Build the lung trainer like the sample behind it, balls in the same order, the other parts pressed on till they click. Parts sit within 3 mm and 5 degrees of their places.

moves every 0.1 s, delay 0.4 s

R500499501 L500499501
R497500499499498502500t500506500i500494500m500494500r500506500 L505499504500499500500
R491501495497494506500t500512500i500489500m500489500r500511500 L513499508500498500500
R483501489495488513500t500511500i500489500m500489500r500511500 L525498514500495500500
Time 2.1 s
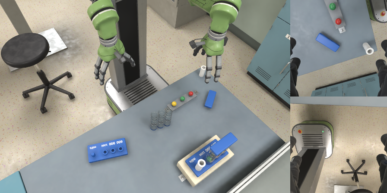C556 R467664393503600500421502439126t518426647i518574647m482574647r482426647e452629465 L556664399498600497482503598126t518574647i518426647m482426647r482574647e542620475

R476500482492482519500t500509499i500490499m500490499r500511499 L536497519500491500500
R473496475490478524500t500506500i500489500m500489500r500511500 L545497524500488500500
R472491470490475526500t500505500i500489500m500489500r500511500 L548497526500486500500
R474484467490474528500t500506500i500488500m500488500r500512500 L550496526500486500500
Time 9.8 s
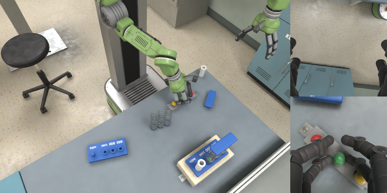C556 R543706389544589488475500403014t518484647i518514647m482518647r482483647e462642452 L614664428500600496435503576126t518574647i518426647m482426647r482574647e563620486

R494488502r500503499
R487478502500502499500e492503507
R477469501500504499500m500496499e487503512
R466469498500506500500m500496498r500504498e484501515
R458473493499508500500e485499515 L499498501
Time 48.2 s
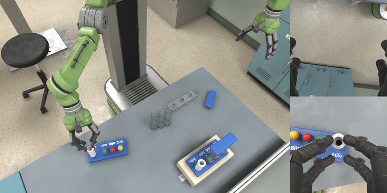C556 R444691327519588456408499460013t518486647i518514647m482515646r482486647e446634431 L614664428500600496435503576126t518574647i518426647m482426647r482574647e564620486

Rt500499500i500499500m500500501r500500501
R499501501t500498501i500503501m500502501r500498501
R499504500
R500507501t500499501r500498501
R500509501i500501501
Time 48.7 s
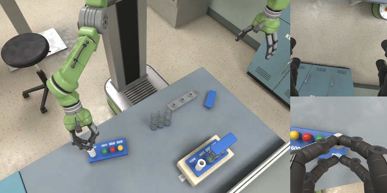C556 R444691327519588456408499460000t518492645i518506645m482507645r482493645e446634431 L614664428500600496435503576126t518574647i518426647m482426647r482574647e564620486

R500514504
R500520507
R500522508i500501501
R500525509
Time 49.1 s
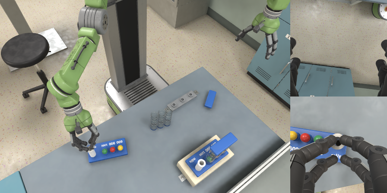C556 R443692327519588455408499460004t519490646i518509646m482510646r482490646e446634430 L614664428500600496435503576126t518574647i518426647m482426647r482574647e564620486

R500525508i500502502
Rt499500501i500502502
R501517507t499502500i500498500m500497499r500505498
R501509504t499505498i500493498m500492497r500510496
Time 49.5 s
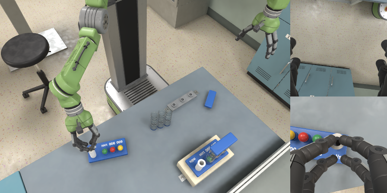C556 R443695327519586453408498460003t519490646i518509645m482510646r482490647e446635431 L614664429500600496435503576126t518574647i518426647m482426647r482574647e564620486

R500498502t499507497i500487495m500487495r500513494
R500485501i500488496m500490496r500509496
R499478499t500503499i500493498m500493497r500506497
Rt500496502i500504502m500504502r500495502
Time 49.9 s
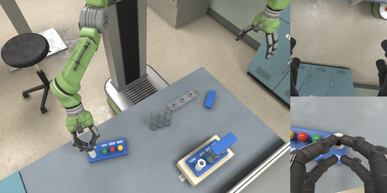C556 R443696327519586452408498460003t519492646i518510646m482509646r482492646e446635432 L614664428500600496435503576126t518574647i518426647m482426647r482574647e564620486

R500495502
hold
hold
hold
